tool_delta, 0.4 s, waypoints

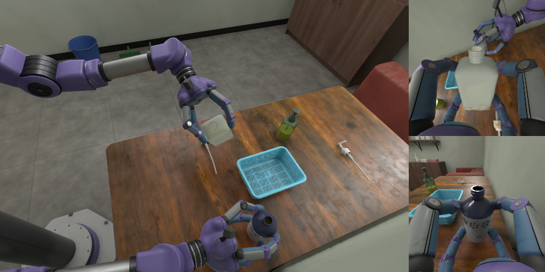R 174 618 141, 90 23 37, 11 69 -71, 83, tips 0 -52 179, 53 2 179, 1 50 178, -50 -1 178. L 56 516 404, 51 51 -69, -69 -24 -68, 103, tips 0 61 178, 61 -1 178, 1 -61 178, -61 1 178. Camera 1471, 3 80 59, 100 -3 0

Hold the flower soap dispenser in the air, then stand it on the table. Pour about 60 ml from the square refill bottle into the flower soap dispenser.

R464458470514479493485t500511497i484493496m497486496r513505496 L551493505507484542485t500490498i486507497m494514497r514493497
